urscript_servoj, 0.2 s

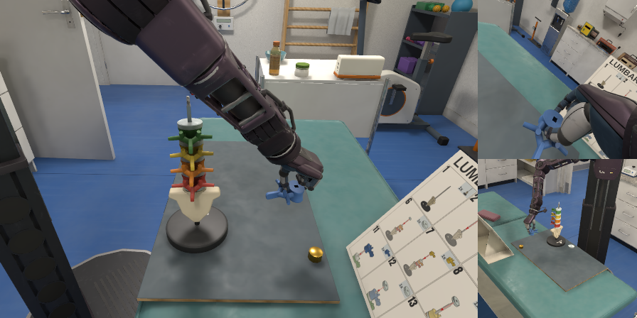R joints -21 66 -23 87 9 -20 88, 335 -452 162, 8 15 -98, 86 -51 -1, 16, tips 13 20 104, 13 59 105, 5 38 53, -8 36 47, -18 35 43. Torso joints 847. Base. Camera -80 -731 525, 57 63 -53, 75 -67 2
servoj([-0.3604, 1.1526, -0.4030, 1.5142, 0.1617, -0.3430, 1.5446])
rq_move(206)
set_thumb([0.013, 0.020, 0.104])
set_index([0.013, 0.059, 0.105])
set_middle([0.005, 0.038, 0.053])
set_ring([-0.008, 0.036, 0.047])
set_little([-0.018, 0.035, 0.043])
set_torso([0.847])
set_base([0.000, 0.000, 0.0000])

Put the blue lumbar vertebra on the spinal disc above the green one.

servoj([-0.3514, 1.1421, -0.4112, 1.5017, 0.1544, -0.3375, 1.5434])
rq_move(253)
set_thumb([0.014, 0.035, 0.100])
set_index([0.015, 0.044, 0.101])
set_little([-0.018, 0.034, 0.044])
set_torso([0.873])
